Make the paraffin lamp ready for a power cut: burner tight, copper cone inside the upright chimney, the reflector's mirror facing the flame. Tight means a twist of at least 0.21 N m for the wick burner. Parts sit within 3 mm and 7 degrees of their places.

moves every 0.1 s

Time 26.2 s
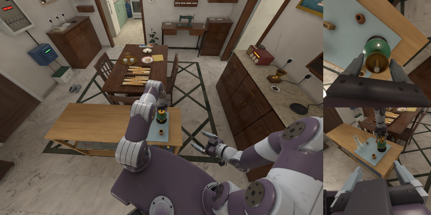C554 R552656311447556564575496566094e580555269 L498714394500600499593500536074e488600355

L500499499500447500500
L500499499500447500500
L500499498500447501500
L500499498500447501500
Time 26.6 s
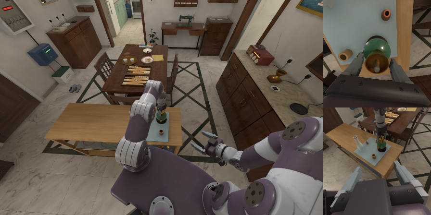C554 R552656311447556564575496566094e580555269 L498714394500600499532501595074e488600355

L500499499500447500500
L500499499500447500500
L499499499500447500500
L500499499500447500500
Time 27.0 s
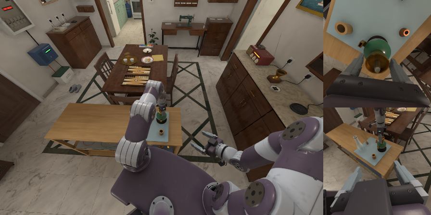C554 R552656311447556564575496566094e580555269 L498714394500600499465501594074e488600355

L500499499500447500500
L500499499500447500500
L500499499500447500500
L500499499500446500500
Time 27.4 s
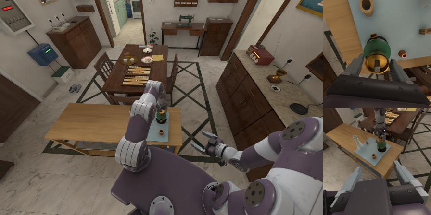C554 R552656311447556564575496566094e580555269 L498714394500600499405500532074e488601355

L500499499500447500500
L500499499500447500500
L499499499500448500500
L499499499500447500500
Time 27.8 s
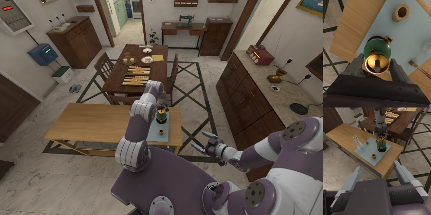C554 R552656311447556564575496566094e580555269 L498715394500600499410499456074e488601355

L500499499501447500500
L500499499501447500500
L500499499500448500500
L500498499500447500500
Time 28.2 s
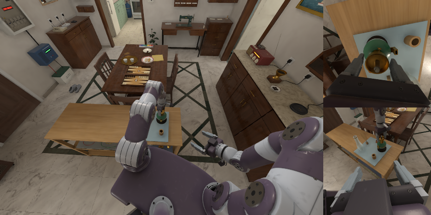C554 R552656311447556564575496566094e580555269 L498715394500600499467499405074e488601355

L500499499500447500500
L500499499500447500500
L500499499500448500500
L500499499501448500500
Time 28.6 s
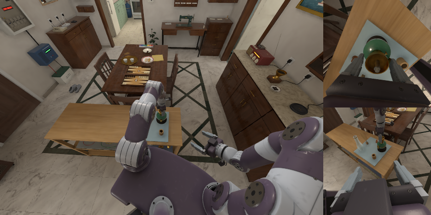C554 R552656311447556564575496566094e580555269 L498715394500600499544499410074e488601355

L500499499501447500500
L500499499500450500500
L499499499500468500500
hold
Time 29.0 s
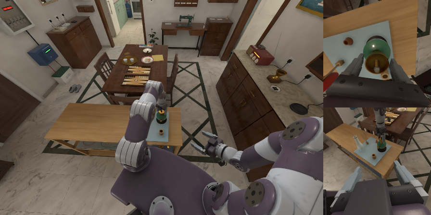C554 R552656311447556564575496566094e580555269 L498715394500600500590500456074e488601355

hold
hold
L500499499500500500460
L500499499500500500460
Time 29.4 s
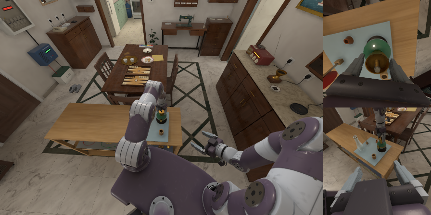C554 R552656311447556564575496566094e580555269 L498715394500600500590500457059e488601354

L500499499500500500460
L500499499500500500490
L500499499500503500490
L500499499500508500490
L500500499500513500500
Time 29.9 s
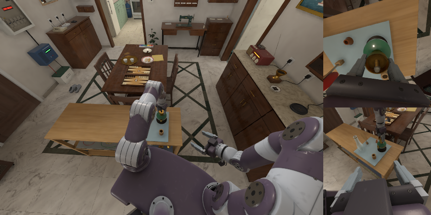C554 R552656311447556564575496566094e580555269 L498715394500600500588500452059e488601354

L500500499500516500500
L500501499500517500500
L500501499500519500500
L500501499500519500500
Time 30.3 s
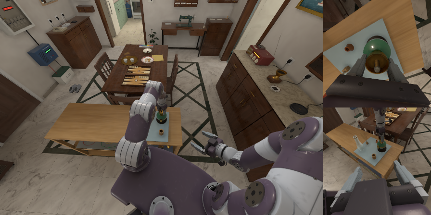C554 R553656311447556564575496566094e581555270 L498715394500600500576500435059e488601355

L500501499500519500500
L500501499500519500500
L500501499500519500500
L500501499500519500500
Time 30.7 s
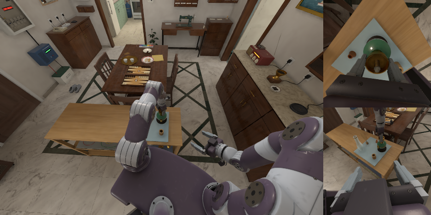C554 R553656311447556564575496566094e581555270 L498715394500600499552500414059e488601355

L500501499500519500500
L500501499500519500500
L500501499500519500500
L500501499500519500500
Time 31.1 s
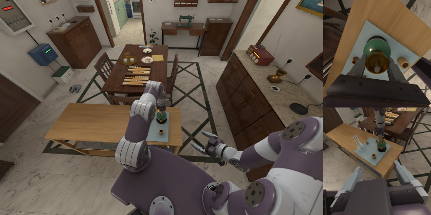C554 R553656311447556564575496566094e581555270 L498715394500600499528499404059e488601355

L500501499500519500500
L500501499500516500500
L500501499500513500500
L500501499500509500500
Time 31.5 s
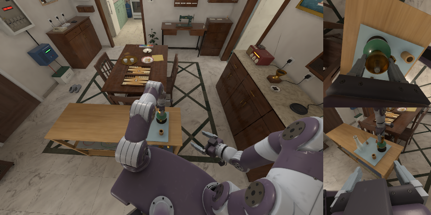C554 R552656311447556564575496566094e580555269 L498715394500600499507499400059e488601355

hold
L499501499500503500500
hold
hold
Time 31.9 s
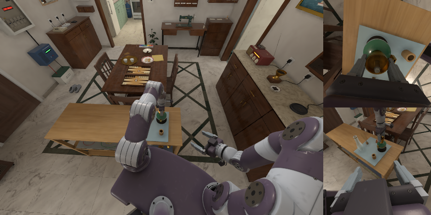C554 R552656311447556564575496566094e580555270 L498715394500600499503499400059e488601355

L499501499500503500500
L499502499500505500500
L500502499500506500500
L500502499500505500500
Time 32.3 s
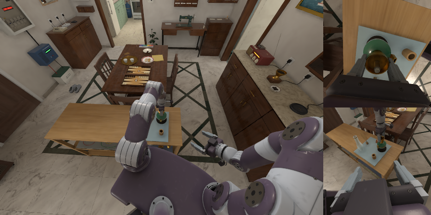C554 R552656311447556564575496566094e580555270 L498715394500600499498499400058e488601355

hold
hold
L499502499500503500516
hold
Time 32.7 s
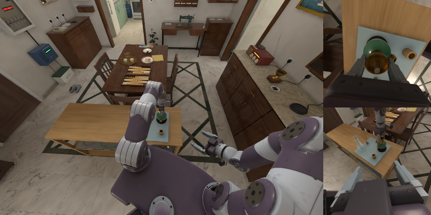C554 R553656311447556564575496566094e580555270 L498715394500600499496499400074e488602355

hold
hold
L500496498
L500485498
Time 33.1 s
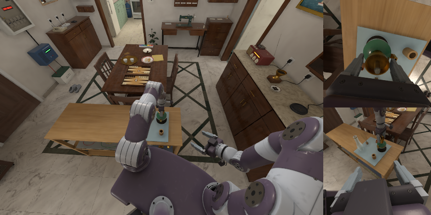C554 R552656311447556564575496566094e580555269 L498715394500600499495499400074e488601354

L499474499501499500500
L494471498501496499500
L488476496502493498500
L481493495503489496500
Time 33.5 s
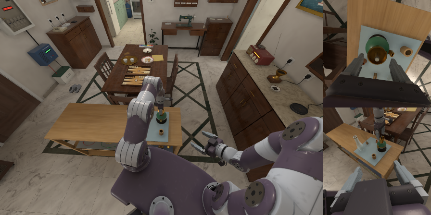C554 R552656311447556564575496566094e580555269 L496705394502600502500502400074e486591353

L476509494504485495500
L473517495504483495500
L472518495504483494500
L474517498504483493500
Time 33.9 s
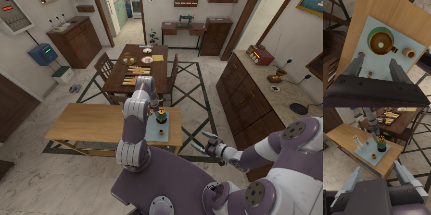C554 R553656311447556564575496566094e581555269 L485711392508599508524506403074e477593353

Re500500499 L475516502504483493500e477513504
L476516506504483493500
L477517509503484493500
L479517514503484493500
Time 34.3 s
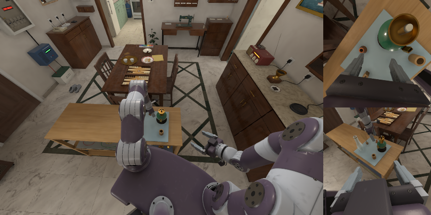C554 R553656311447556564575495566094e580555269 L475719394516597516548507412074e467600354

L480517518503484492500
L481517519503484492500
L482516521503484492500
L486517519502486493500
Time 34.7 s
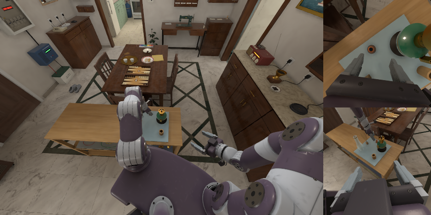C554 R553656311447556564575496566094e581555269 L467726402522595524568503426074e459612354

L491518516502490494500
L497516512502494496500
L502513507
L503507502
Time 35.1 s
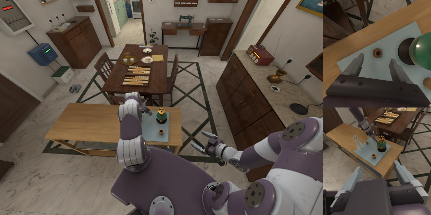C554 R553656311447556564575496566094e581555269 L465734408525593527575499434074e456622354

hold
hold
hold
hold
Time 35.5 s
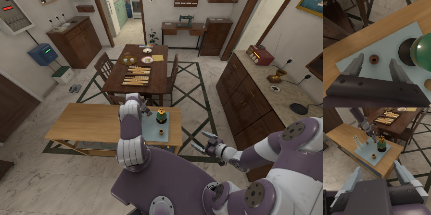C554 R553656311447556564575496566094e580555269 L465734408525593528575500434074e457623354

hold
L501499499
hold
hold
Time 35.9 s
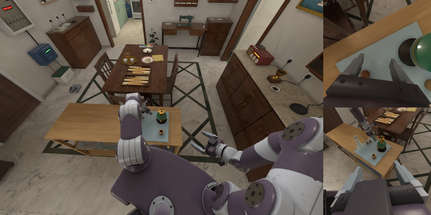C554 R553656311447556564575496566094e581555269 L465735408525593528575500434074e457623354

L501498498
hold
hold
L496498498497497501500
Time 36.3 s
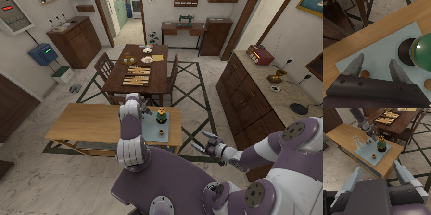C554 R553656311447556564575496566094e581555269 L465734408525593528575500434074e457623354

L492498496493493502500
L489499494491490503500
L487499494490489503500
L486498493489488504500
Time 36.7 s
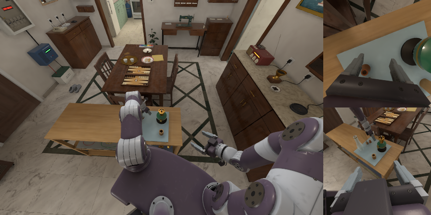C554 R553656311447556564575496566094e580555269 L461734406519596519583495444074e456621356

L485498493489487505500
L485497493490487506500
L485497493490487506500
L486497493491487506500
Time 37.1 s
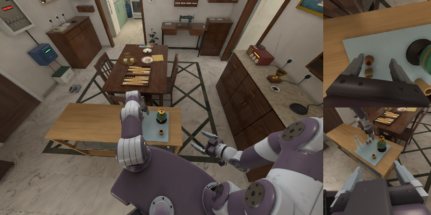C554 R553656311447556564575496566094e581555269 L454734404510599507592494461074e456622357

L487498493491487506500
L488497495493489506500
L490498495494492505500
L493498496496494504500
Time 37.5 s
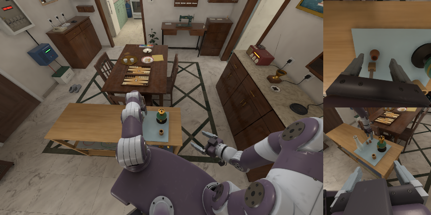C554 R553656311447556564575496566094e581555269 L449733402502600497597498477074e456625357

L496499496497496503500
hold
hold
hold
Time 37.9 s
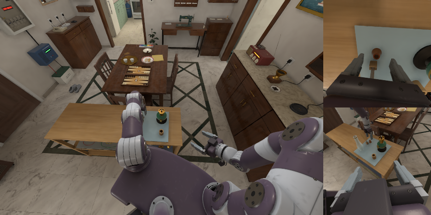C554 R553656311447556564575496566094e581555269 L448733401499600494598500481074e456626357

L500506498500500500478
L500513498
L499517498500499501500
L499517499
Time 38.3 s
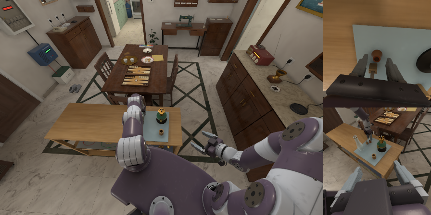C554 R553656311447556564575496566094e581555269 L448739401499600493598500481052e457633355

L500517498
L500514498e501522494
Re502500502 L500508498
hold
